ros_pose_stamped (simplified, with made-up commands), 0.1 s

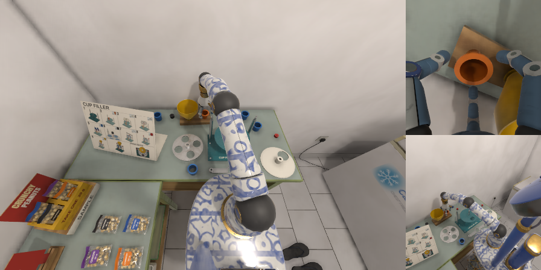R 670 144 77, 0 0 -100, -2 100 0, 80, tips 0 -48 147, 41 24 147, -41 24 147. Base. Camera 12 152 757, 57 0 -82, 1 -100 0
pose: {position: {x: 0.6699, y: 0.1439, z: 0.0765}, orientation: {x: 0.009, y: -1.000, z: 0.000, w: 0.002}}
gripper: {position: 0.0796}
thumb: {thumb_x: 0.0000, thumb_y: -0.0481, thumb_z: 0.1468}
index: {index_x: 0.0414, index_y: 0.0237, index_z: 0.1467}
middle: {middle_x: -0.0414, middle_y: 0.0237, middle_z: 0.1467}
base: {forward: 0.0000, left: 0.0000, turn_left: 0.000}

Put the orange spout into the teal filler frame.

pose: {position: {x: 0.6701, y: 0.1439, z: 0.0771}, orientation: {x: 0.009, y: -1.000, z: 0.000, w: 0.002}}
gripper: {position: 0.0679}
thumb: {thumb_x: 0.0000, thumb_y: -0.0401, thumb_z: 0.1468}
index: {index_x: 0.0344, index_y: 0.0197, index_z: 0.1467}
middle: {middle_x: -0.0344, middle_y: 0.0197, middle_z: 0.1467}
base: {forward: 0.0002, left: 0.0000, turn_left: 0.000}
